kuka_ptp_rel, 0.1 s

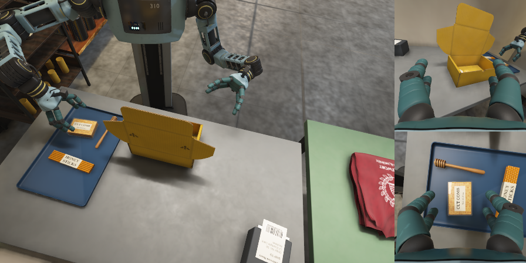R joints 49 73 -45 106 -80 82 -139, 462 -286 894, 10 42 -90, 97 -23 0, 89, tips 19 -53 131, 19 53 131, -19 53 131, -19 -53 131. L joints -9 14 33 123 94 -73 45, 460 271 958, 70 -71 -7, -69 -70 18, 112, tips 19 66 131, 19 -66 131, -19 -66 131, -19 66 131. Torso joints 614. Base. Camera 990 49 1603, -52 14 -85, 12 99 9

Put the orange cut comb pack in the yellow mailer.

R: PTP_REL {A1 -1.13, A2 -0.89, A3 -0.93, A4 0.25, A5 -1.45, A6 -1.76, A7 0.38}
R: GRIP(89.5)
L: PTP_REL {A1 0.03, A2 0.02, A3 -0.01, A4 -0.05, A5 0.00, A6 0.00, A7 0.00}
